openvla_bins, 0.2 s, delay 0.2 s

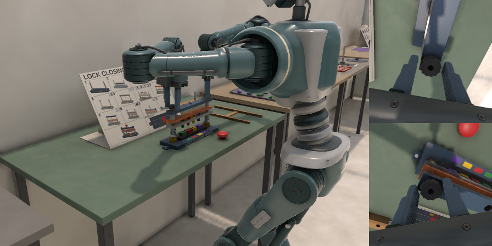R 93 -120 1390, 1 95 32, -4 32 -94, 37. L -44 -66 1233, 0 94 33, 78 21 -60, 37. Base. Camera 502, 0 -94 -33

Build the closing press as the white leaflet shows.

128 128 128 128 127 128 0 128 128 128 128 127 128 0 128 128 128
